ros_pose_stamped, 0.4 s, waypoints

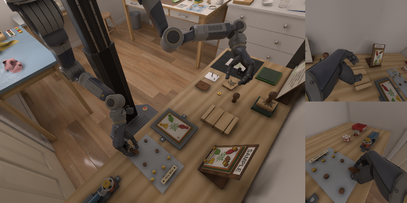R 428 -246 825, 55 16 -82, 29 -96 0, 12, tips 16 27 124, 16 65 125, 6 44 67, -10 41 60, -22 40 55. L 596 242 1000, 1 -80 -60, -100 -1 0, 40, tips 15 -20 124, 24 -74 126, 7 -75 126, -10 -40 66, -22 -39 60. Base. Camera 723 -316 1484, -50 39 -77, 71 70 -11
right_pose: {position: {x: 0.4279, y: -0.2457, z: 0.8245}, orientation: {x: -0.944, y: -0.138, z: -0.296, w: 0.044}}
right_gripper: {position: 0.0120}
right_thumb: {thumb_x: 0.0156, thumb_y: 0.0274, thumb_z: 0.1244}
right_index: {index_x: 0.0156, index_y: 0.0649, index_z: 0.1254}
right_middle: {middle_x: 0.0065, middle_y: 0.0438, middle_z: 0.0673}
right_ring: {ring_x: -0.0102, ring_y: 0.0411, ring_z: 0.0600}
right_little: {little_x: -0.0216, little_y: 0.0401, little_z: 0.0547}
left_pose: {position: {x: 0.5957, y: 0.2415, z: 1.0000}, orientation: {x: 0.637, y: -0.629, z: 0.318, w: 0.313}}
left_gripper: {position: 0.0398}
left_thumb: {thumb_x: 0.0150, thumb_y: -0.0197, thumb_z: 0.1242}
left_index: {index_x: 0.0238, index_y: -0.0744, index_z: 0.1256}
left_middle: {middle_x: 0.0068, middle_y: -0.0747, middle_z: 0.1258}
left_ring: {ring_x: -0.0098, ring_y: -0.0400, ring_z: 0.0663}
left_little: {little_x: -0.0215, little_y: -0.0387, little_z: 0.0598}
base: {forward: 0.0000, left: 0.0000, turn_left: 0.000}

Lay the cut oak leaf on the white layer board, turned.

right_pose: {position: {x: 0.4487, y: -0.2027, z: 0.8482}, orientation: {x: -0.895, y: -0.310, z: -0.302, w: 0.110}}
right_gripper: {position: 0.0000}
right_thumb: {thumb_x: 0.0148, thumb_y: 0.0315, thumb_z: 0.1230}
right_index: {index_x: 0.0161, index_y: 0.0602, index_z: 0.1244}
right_middle: {middle_x: 0.0065, middle_y: 0.0438, middle_z: 0.0671}
right_ring: {ring_x: -0.0103, ring_y: 0.0413, ring_z: 0.0596}
right_little: {little_x: -0.0212, little_y: 0.0401, little_z: 0.0547}
left_pose: {position: {x: 0.5956, y: 0.2413, z: 1.0002}, orientation: {x: 0.637, y: -0.629, z: 0.318, w: 0.313}}
left_gripper: {position: 0.0399}
left_thumb: {thumb_x: 0.0151, thumb_y: -0.0196, thumb_z: 0.1242}
left_index: {index_x: 0.0237, index_y: -0.0745, index_z: 0.1255}
left_ring: {ring_x: -0.0099, ring_y: -0.0399, ring_z: 0.0662}
left_little: {little_x: -0.0212, little_y: -0.0392, little_z: 0.0595}
